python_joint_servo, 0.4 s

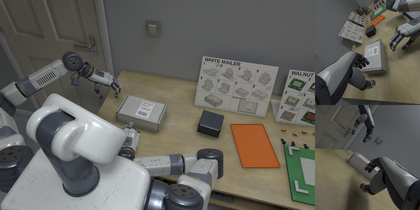R joints 54 18 -102 126 -28 -102 89, 433 44 45, 64 11 -76, 75 13 65, 46, tips 15 16 124, 24 77 125, 7 77 126, -10 41 66, -21 39 59. L joints 74 53 -65 98 103 -67 -31, 552 176 152, 3 -8 -100, -32 94 -8, 55, tips 15 -12 124, 21 -82 125, 4 -82 125, -13 -82 122, -27 -85 109. Torso joints 538. Base. Camera -141 -211 894, 67 15 -72, 24 -97 2
right.servo_j([0.947, 0.307, -1.780, 2.206, -0.495, -1.783, 1.561])
right.gripper.move(0.046)
right.move_thumb(0.015, 0.016, 0.124)
right.move_index(0.024, 0.077, 0.125)
right.move_middle(0.007, 0.077, 0.126)
right.move_ring(-0.010, 0.041, 0.066)
right.move_little(-0.021, 0.039, 0.059)
left.servo_j([1.294, 0.933, -1.133, 1.715, 1.797, -1.166, -0.546])
left.gripper.move(0.055)
left.move_thumb(0.015, -0.012, 0.124)
left.move_index(0.021, -0.082, 0.125)
left.move_middle(0.004, -0.082, 0.125)
left.move_ring(-0.013, -0.082, 0.122)
left.move_little(-0.027, -0.085, 0.109)
torso.move(0.538)
base.move(0.000, 0.000, 0.000)

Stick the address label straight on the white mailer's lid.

finish()
